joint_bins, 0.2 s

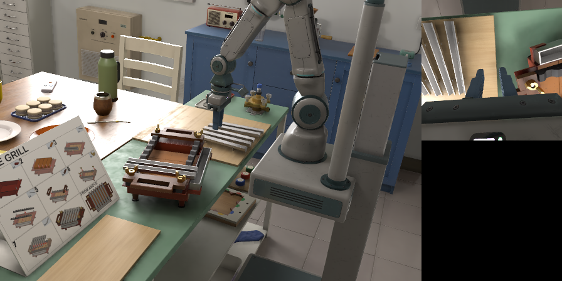R joints -12 11 -16 139 7 30 -11, 377 -14 141, 0 1 -100, -2 100 1, 27. Torso joints 501. Base. Camera -164 1429 802, 33 -84 -43, -92 -39 7

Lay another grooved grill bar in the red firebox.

152 142 126 124 138 119 100 61 128 128 128 128
